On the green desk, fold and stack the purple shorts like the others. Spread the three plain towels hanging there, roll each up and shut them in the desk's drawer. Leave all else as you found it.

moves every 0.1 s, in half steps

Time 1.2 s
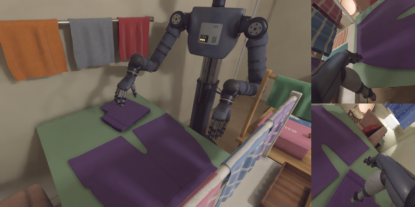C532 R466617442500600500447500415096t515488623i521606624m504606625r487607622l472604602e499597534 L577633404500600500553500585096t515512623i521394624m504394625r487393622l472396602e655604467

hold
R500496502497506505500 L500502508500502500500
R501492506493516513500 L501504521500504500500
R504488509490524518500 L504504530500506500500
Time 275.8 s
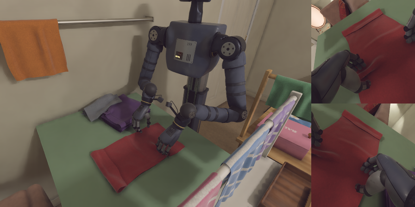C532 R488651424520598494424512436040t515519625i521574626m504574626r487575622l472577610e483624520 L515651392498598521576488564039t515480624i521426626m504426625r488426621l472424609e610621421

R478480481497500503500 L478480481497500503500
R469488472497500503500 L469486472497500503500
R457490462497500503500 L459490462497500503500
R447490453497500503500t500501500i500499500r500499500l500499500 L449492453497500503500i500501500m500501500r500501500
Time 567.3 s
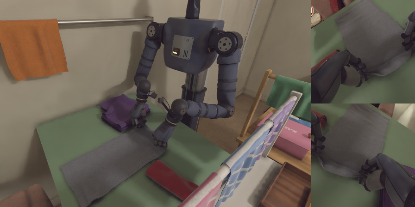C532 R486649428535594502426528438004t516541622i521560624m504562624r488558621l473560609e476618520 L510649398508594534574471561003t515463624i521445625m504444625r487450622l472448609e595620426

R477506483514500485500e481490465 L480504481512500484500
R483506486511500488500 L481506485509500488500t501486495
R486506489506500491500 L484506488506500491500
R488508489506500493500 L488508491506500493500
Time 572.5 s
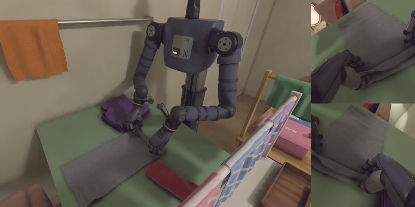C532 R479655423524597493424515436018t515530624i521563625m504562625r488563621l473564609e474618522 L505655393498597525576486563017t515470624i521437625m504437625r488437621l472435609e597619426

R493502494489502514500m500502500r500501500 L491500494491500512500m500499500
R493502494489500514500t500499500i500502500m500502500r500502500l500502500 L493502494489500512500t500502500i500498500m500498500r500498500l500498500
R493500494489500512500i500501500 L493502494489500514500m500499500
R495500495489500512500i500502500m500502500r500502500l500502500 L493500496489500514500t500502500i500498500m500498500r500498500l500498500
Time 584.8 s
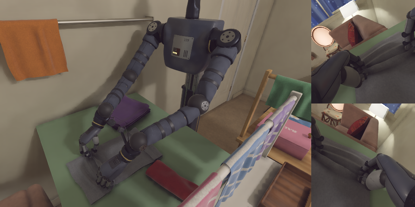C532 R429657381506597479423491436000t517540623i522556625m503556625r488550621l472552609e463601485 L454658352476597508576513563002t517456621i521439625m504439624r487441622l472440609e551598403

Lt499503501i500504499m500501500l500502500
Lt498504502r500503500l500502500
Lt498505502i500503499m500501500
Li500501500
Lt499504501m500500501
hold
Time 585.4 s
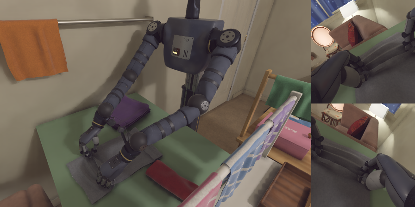C532 R429657381506597479423491436000t517540623i522556625m503556625r488550621l472552609e463601485 L454658352476597508576513563006t516461623i521440625m504440625r487443622l472442609e551597402

Lt500501500i500502499
L500500500500498498500t500495499i500504499m500501499
Lt501489497i500507498m500503499
L498498500500500498500t502481492i499511496m500505497
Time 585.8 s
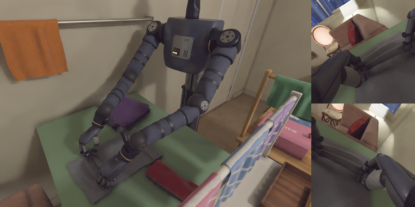C532 R429657381506597479423491436000t517540623i522556625m503556625r488550621l472552609e463601485 L454658352477597508576512564002t516459622i521442625m504441624r487443622l472442609e551597403

L498498498502500498500t502479490i499513495m500506497r500502500l500501500
L498498498502500498500m500506498
L498498500l500501500
Lt503480491l500501500
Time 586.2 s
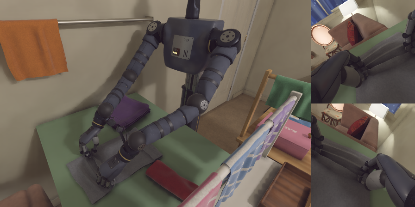C532 R429657381506597479423491436000t517540623i522556625m503556625r488550621l472552609e463601485 L453657352478597509576511564000t516457622i521442624m504443624r487445622l472443609e550596402

Li499514495m501506498r500501500l500501500
Ll500501500
Lt503479491r500502500l500501500
Lt503479490l500501500
Li499515495m500507498
Ll500501500
Lt503478490m500507497
Li499516494r500501500l500501500
Lt503477489m501507497l500501500
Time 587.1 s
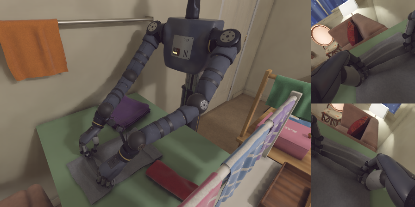C532 R429657381506597479423491436000t517540623i522556625m503556625r488550621l472552609e463601485 L453657352478597509576511564000t515458623i520442625m504444625r487448622l472446609e550596402

Lr500502500
hold
R500488500498500500500 L502488500
R500472500498500502500 L502472500
R502460502497500503500 L500460500498500502500
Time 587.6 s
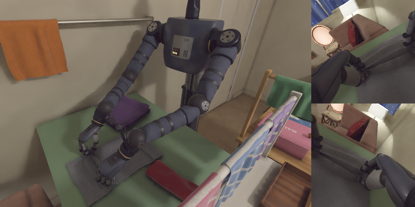C532 R428653381505597477424490436000t517540623i522556625m503556625r488550621l472552609e462601486 L453653351478597509576511564000t515458623i520442625m505444625r487449622l472446609e551597402

R503456503497500503500 L500456502
R502456502497500503500e485496511 L502456502500500502500
R502454500497500503500 L502454500499500504500
R505450503497500503500 L503452503497500503500
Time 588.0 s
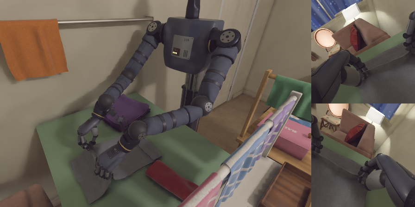C532 R429643381503597475424486437000t517541623i522556625m503556625r488550621l472552609e459601489 L453643352476597507576514564000t515458623i520442625m505444625r487449622l472446609e554598401

R509446506497500503500 L509448506497500503500
R513444513497500505500 L514444511497500505500e531508489
R519442517495498505500 L519442517497502505500e538506484
R525444518495498503500 L524444520497502503500e538508488
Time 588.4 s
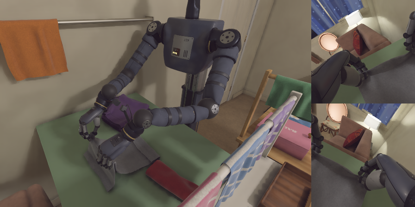C532 R432630384499596472425481437000t517541623i522556625m503556625r488550621l472552609e458602493 L457630354473596504575519563000t515458623i520442625m505444625r487449622l472446609e561600399

R526448520497500503500 L526448522497500503500l500501500e534510495
R529456525 L527454525
R531460528 L531460528
R536464531502500498500m501492496 L538466531502500498500
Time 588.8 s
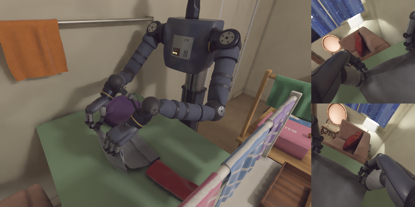C532 R439620390498596471425479437000t517541623i522556625m503556625r488550621l472552609e457603497 L464620360471596503575520563000t515458623i520442625m505444625r487449622l472447609e568602398

R541468534503500497500 L541468536503500497500
R543472535503500497500 L543470535
R541474534e499504514 L541472534503502497500
R538476531503500497500 L538476531503502497500
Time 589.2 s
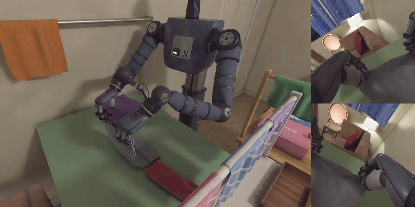C532 R448614398500596472424482437000t517541623i522556625m503556625r488550621l472552609e458605500 L473614368473596505576518563000t515458623i520442625m505444625r487449622l472447609e575604399

R535478528505500495500 L534480530503500495500
R533480526505500495500 L531482528505500495500
R531482526505498495500 L531482526505500495500
R531486526505498495500 L529484525505500495500
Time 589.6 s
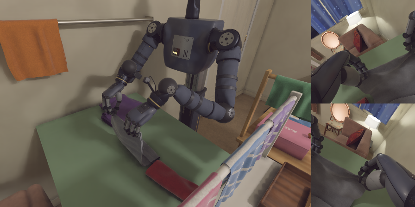C532 R456610404503597476424487436000t517541623i522556625m503556625r488550621l472552609e458606501 L481610374477597507576513564000t515458623i520442625m505444625r487449622l472447609e580605399

R529488525503500495500 L527486525503500495500
R519492517 L519490517503500497500
R507496506502500498500
L500500500
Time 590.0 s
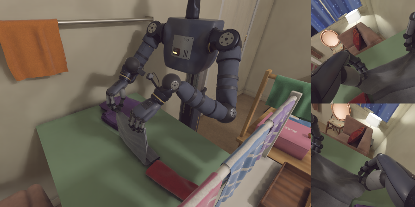C532 R459608407505597477424489436000t517541623i522556625m503556625r488550621l472552609e460607501 L484608377478597509576511564000t515458623i520442625m505444625r487449622l472447609e582605399

L500502500500502498500
L500500500
hold
hold
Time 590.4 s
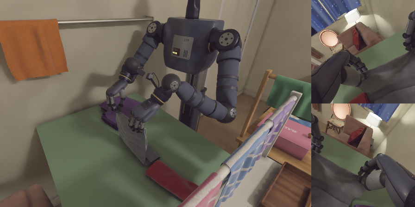C532 R459608407505597478424490436000t517541623i522556625m503556625r488550621l472552609e459606501 L484609377479597509577510564000t515458623i520442625m505444625r487449622l472447609e581605398

hold
hold
hold
hold
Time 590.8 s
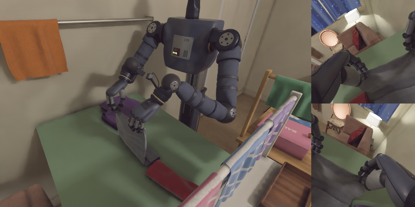C532 R459609406505597478424490436000t517541623i522556625m503556625r488550621l472552609e459606501 L484609377479597509576510564000t515458623i520442625m505444625r487449622l472447609e581605398

hold
hold
hold
hold
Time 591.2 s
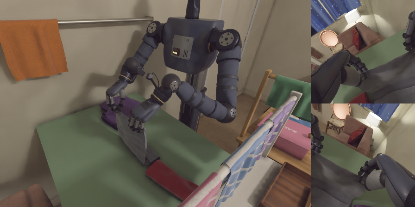C532 R459608407505597478424490436000t517541623i522556625m503556625r488550621l472552609e459606501 L484609377479597509576510564000t515458623i520442625m505444625r487449622l472447609e581605398

hold
hold
hold
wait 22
Le493508511
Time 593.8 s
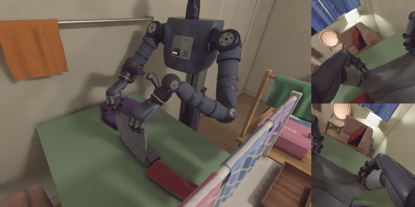C532 R459609407505597478424490436000t517541623i522556625m503556625r488550621l472552609e459606501 L484608377479597509576511564000t515458623i520442625m505444625r487449622l472447609e581605398

Le478522534
L500500502e466532552
Le460530559
Le458526560
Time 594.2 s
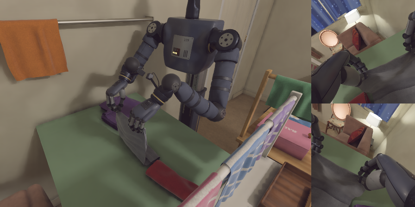C532 R459608407505597478424490436000t517541623i522556625m503556625r488550621l472552609e459606501 L484608377479597509576511564000t515458623i520442625m505444625r487449622l472447609e575611408

Le456520560
Le456516556
hold
hold
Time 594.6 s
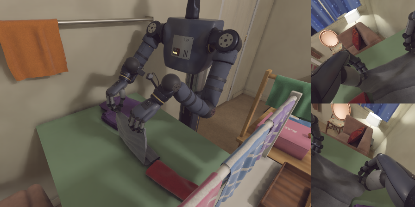C532 R459609407505597478424490436000t517541623i522556625m503556625r488550621l472552609e459606501 L484609377479597509576510564000t515458623i520442625m505444625r487449622l472447609e567614419

hold
hold
hold
R510488509500500498500 L506488508502500498500e505496489
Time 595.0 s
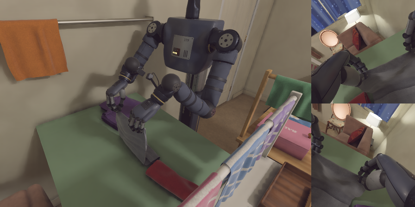C532 R460608407506597478424490436000t517541623i522556625m503556625r488550621l472552609e459606501 L484608377479597510576510564000t515458623i520442625m505444625r487449622l472447609e567614418

R519478517503500497500 L515478514503500497500e512492474
R524478520505500495500 L521478515503500495500e522490466
R528484521505500495500 L523486517505500495500e526490467
R528492523503500497500 L523492517505500495500e529492470
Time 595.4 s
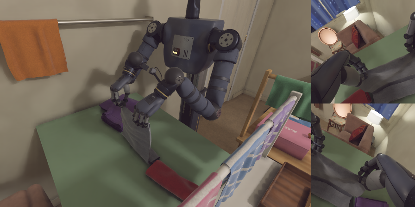C532 R465604411509598480423494436000t517541623i522556625m503556625r488550621l472552609e460606499 L489604381482598512577506564000t515458623i520442625m505444625r487449622l472447609e571612412

R529500525505500495500 L524498522505500495500e531494474
R529506527508500492500 L525506524506500491500e522498486
R531514526511500488500 L528514523511500488500
R533526528511500486500 L531526526513500487500m500507497
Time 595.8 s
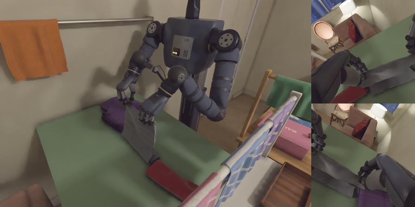C532 R472606417516598486423503436000t517540623i522556625m503555625r488550621l472552609e463608500 L495607386489598518576496564000t515458623i520442625m505444625r487449622l472447609e576612409

R535536528512500484500 L533536528511500486500
R538540531511500486500 L534540530511500486500
R538542531511500486500e517516524 L536542531512500484500
R538546533513500487500 L536546531512500484500t503476489m500507497
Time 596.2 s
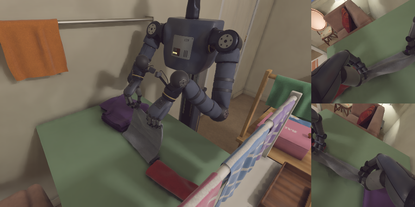C532 R481616425527596495424517437000t517540623i522556625m503555625r488550621l472552609e468612504 L503616393500596527575482563000t515458623i520443625m504444625r487449622l472447609e581614413

R538550533513500487500 L536550531511500486500
R539552534511500486500 L538552531511502486500i500516494
R541554534511500486500 L538554531511502486500
R539554534511500486500 L536554531511500486500m501508497
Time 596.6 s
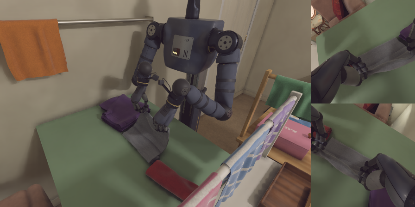C532 R490628432537593504427531439000t517540623i522555625m503555625r488550621l472552609e474616512 L512628401510593535573469561000t516458623i522443626m504444625r487449622l472447609e589617418

R536554531511500486500 L535554528511500486500t503476488
R535550528511498488500 L533550526511500488500l500501500
R533546528508498492500 L531546526508500492500r500501500
R531544526506500491500 L529542525506500491500
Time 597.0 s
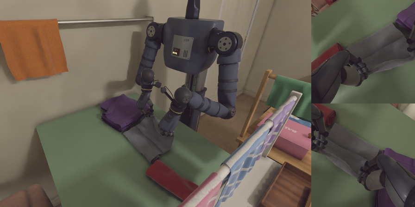C532 R498638439544589510430541441000t517540623i522555625m503555625r488550621l472552609e479619520 L519639407518589542570459558000t516458623i523443626m505444625r487449622l472448609e596619424

R529542525506502491500 L529540525506500491500
R526538522506500491500 L526540520506500491500
R522536519508500494500 L523538517506500493500
R519536517505500495500 L519534517505500495500
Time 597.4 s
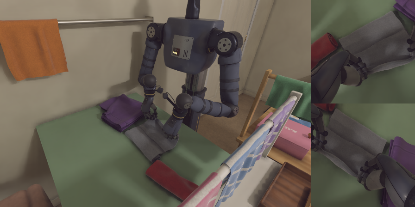C532 R504647444549586514433548444000t517540623i522555625m503555625r488550621l472552609e483620526 L525647411523586546567452556000t516458623i523443625m505444625r487450622l472448609e602619428

R517532514503500497500 L517532514505500495500
R515528514503500497500 L514530511503500497500
R512526511503500497500 L510526510503500497500
R505516505 L507514506
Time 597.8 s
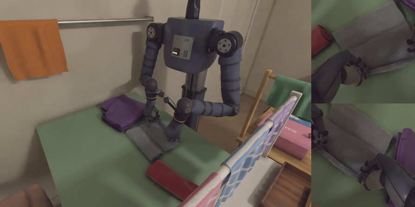C532 R507653447552584516434551445000t517540623i522555625m503555625r488550621l472552609e485621530 L528653414526584548566448555000t516458623i523443625m505444625r487450622l472448609e605619431

Ri498485494 L502504502500500500500
hold
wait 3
R502500500t501523490i498486495m501493497 Lt502478490i497514495m500507497r500499500l500499500
Rt500512495i498494497m501498498r500505501l500504500 L502498500t501489495i498508497m500503498r500496500l500496500
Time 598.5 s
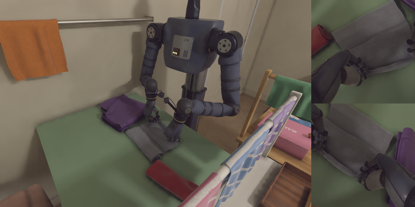C532 R507653447552584516434551445000t517540624i522555626m504555625r488550621l472552609e485621530 L528653414525584548566449555000t515458623i521443626m504445625r487449622l472448609e605619431

R503498503t499499500i498502499m501503500r500509500l501506500 L502498502500500502500t500503500i499500499m500497499r500492500l501494500
R502496502t498495501i499504500m500504500l500507500 L502498502t500507501i500498500m500496500r500492499l500494500
R502496502500500502500t499490501i500507500m500507500r500509500l500508500 L502496500t500511501i500493500m500493500r500492499l500492500
R500496500t499491501m500505500r500505500l500507500 L502494500498500500500t500510501i500494500m499495501r500495500l500493500
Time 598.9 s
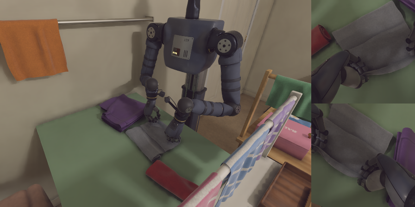C532 R508652447551585516434550445012t515533624i521561625m504561625r488561621l472561609e485621530 L529652414525584548566449555013t515467624i521439625m504439625r487440621l472439609e606619432

R500494500t500492500i500506500m500506500r500507500l500508500 L502494500t500508500i500494500m500494500r500493501l500492500
R500492500498500502500t500496500m500503500r500504500e492498500 L500494500500500502500t500503500m500497500
R502490500495500503500t500495500i500505500m500505500r500506500l500506500 L500492500497500503500t500504500i500495500m500495500r500494500l500494500
R500488500495500505500 L502488500495500505500
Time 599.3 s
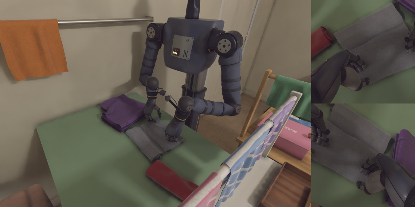C532 R508651447550586514433548444025t515527624i521567625m504567625r488567621l472569609e484620530 L529651414523586546567452556025t515473624i521433625m504433625r487433622l472431609e607619432

R500482500494500507500t500495500i500506500m500505500r500506500l500506500 L502482502494500507500t500506500i500495500m500495500r500495500l500494500
R500478500494500507500i500503500r500503500l500504500 L502478502494500507500t500504500l500497500
R500474500494500507500t500494500i500505500m500506500r500506500l500506500 L500474500494500507500t500506500i500494500m500494500r500494500l500494500
R498476498494500507500i500504500r500504500 L498474500494500507500i500496500m500496500
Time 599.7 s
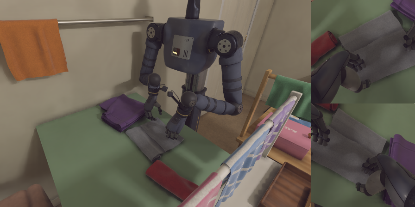C532 R507646447545589510430542442036t515521624i521572625m504573625r488573621l472575609e484620530 L529646414518589542570458558036t515479624i521427625m504427625r487427622l472425610e609619432

R498484498 L500484500
hold
hold
hold
R473500473492500508500t500498500i500501500m500501500r500501500l500501500 L470500479494500509500t500502500i500498500m500498500r500499500l500499500
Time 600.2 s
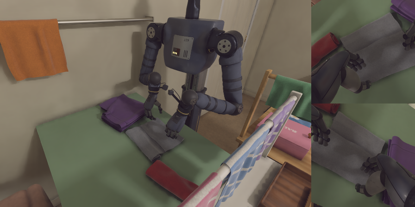C532 R507644446544589509430541441040t515519624i521574625m504575625r488575621l472577609e484620530 L529645414517589541570459559039t515480624i521426625m504426625r487425622l472423609e609618432

R448500447484500515500t500497500i500503500m500503500r500503500l500503500 L442498458487500520500t500503500i500497500m500497500r500497500l500497500
R440500439482500516500 L435500450487500522500m500497500
R443500444481502518500t500497500i500503500m500503500r500503500l500503500 L441502454487498522500t500503500i500497500m500497500r500497500l500497500
R450500452481502518500i500502500r500502500e476492490 L448500459485498521500r500498500
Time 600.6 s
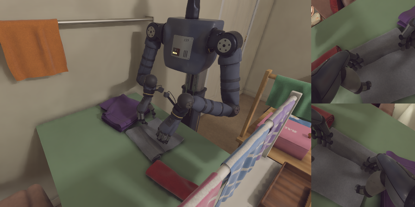C532 R494645433532595497426524438046t514516624i521577625m504578625r488578621l472580609e479619525 L515645404503594533575476562046t515483624i521423625m504422625r487422622l472420609e603619430

R453502456482502516500t501497500i500503500m500503500r500503500l500503500 L451500462485498521500t500503500i500497500m500497500r500497500l500497500
R450506458488500509500 L451506462491500514500
R450510458495500503500t500497500i500503500m500503500r500503500l500503500 L452512460t500503500i500497500m500497500r500497500l500497500
R450516458 L454516461
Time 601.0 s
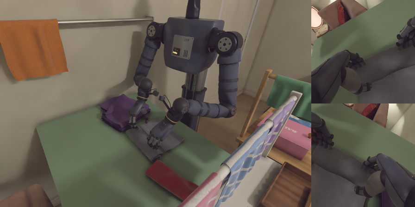C532 R483646424525596489424512436052t515514624i521580625m504581625r487581621l472583610e475618522 L504646395494596526576488563052t514486624i521420625m504419625r487419622l472417610e597619427

R455520463t500497500i500503500m500502500r500503500l500503500 L459518464t501503500i500497500m500497500r500497500l500497500
R467520474m500502500 L469518474m500498500
R479518483t500499500i500501500m500501500r500501500l501500500 L479520483i500499500m500499500r500499500l501500500
R490518491 L490518491m500501500
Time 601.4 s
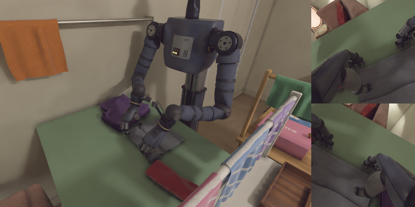C532 R475651417525596489424513436057t515511624i521583625m504583625r487583621l472586610e472617518 L496650389494596526576487563057t515489624i521417625m504417625r487416622l472414610e590619423

R497518495t500501500i500499500r500499500l500498500 L498518498t500498500m500501500r500501500l500502500
R498518498m500499500 L500518498t500499500i500501500m500501500
R500516500m500500501r500498500l500499500 L500518500r500502500l500501500
R500518500t500506500i500497500m500499500e496498501 L500518500t500495500i499503500m500502500
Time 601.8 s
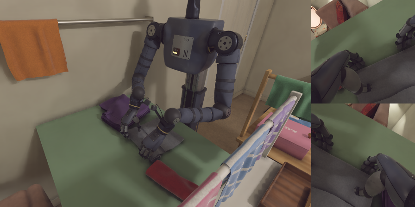C532 R475654416525596489424512436056t515512624i521582625m504583625r487582621l472584610e473617518 L496654389494596526576488563055t515488624i521418625m504418625r487418622l472416610e590619424

R500518500t500501500i500499500m500498500 L500518500t500499500i499500500m500501500
Rt500506500i500496500 Li500501500m500501500
Rt500498500i500501500
R500500502i500501500
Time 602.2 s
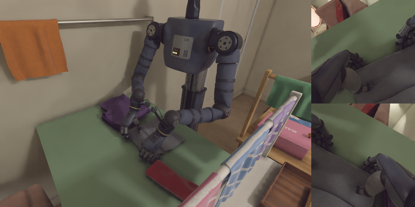C532 R475657416525596489424512436049t515516624i521579625m504581625r487582621l473584610e472617518 L496657389494596526576488563053t515486624i521419625m504419625r487419622l473416610e590619424

hold
R500500500
hold
Rt500505500i500497500m500499500r500494500l500494500 Lt500495500i500503500m500502500r500506500l500506500
R502500500t501517498i500492499m500496499 L502502502t501484498i500508499m500504499
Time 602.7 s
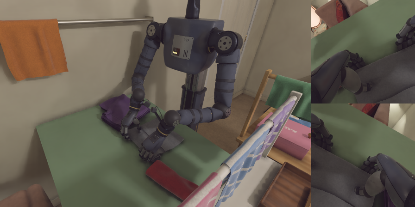C532 R475657416525596489424512436052t515514624i521580625m504581625r487580621l473582610e472617518 L496657389494596526576488563051t515486624i521420625m504419625r487420622l473418610e590619424

R503500503t502527494i499486498m500492498r500495500l500495500 L503502503t501473495i499514498m500507499l500505500
R505500503500500502500t502527493i499485498m500490499r500496500l500496500 L503500503t502473493i499515497m500509498r500504500l500504500
R503500503t501519494i500487498m500491499r500494500l500494500 L503500503t501480494i500513498m500510499r500506500l500506500
R503500503t500506499i500493499m500493500r500492500l500492500 L503500503500500502500t500494499i500506500r500508500l500508500
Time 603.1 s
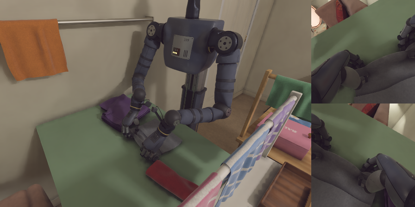C532 R475657417524596489424511436011t517542619i521565623m504570624r487573621l473575610e473617519 L496657389494596526576488563012t517459619i521435623m504429624r487427622l473425610e591619425

R503502505t499499502i500496500r500492500l500492500 L504500501t499501501m500504500r500508500l500508500
R503502505t499495503i500498501r500494500l500494500 L503500503t499504502i500502500r500507500l500506500
R505500503497500503500t499495502i500499500 L505500503497500503500t499504502m500501501r500503500
R505500505494500509500t499492503i500502501m500501501r500501500l500501500 L507500506492500506500t499507502i500499500m500500501r500499500l500499500
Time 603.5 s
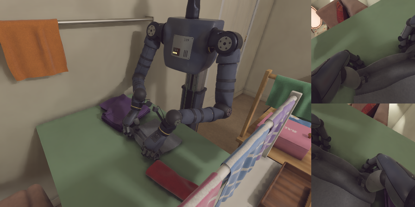C532 R476657418523597488424510436012t516538622i521563624m504567624r487565621l472567610e474617520 L497657390492596525577490564014t516463621i521436624m504433624r487435622l473433610e592619426

R507498506491500510500t499491502i500503501m500500501 L507500506491500510500t499511503i500497501m500500501r500497500l500497500
R507498506490500510500t499491502i500503501m500500501r500502500l500503500 L505498505491500512500t499512503
R507496506489500512500t500499500i501500500r500496500l500497500 L505496505489500512500t500501501r500503500l500503500
R505496505491500512500t501511498i500495499m500498500 L507494506490500510500t501485496i500506498m500503499
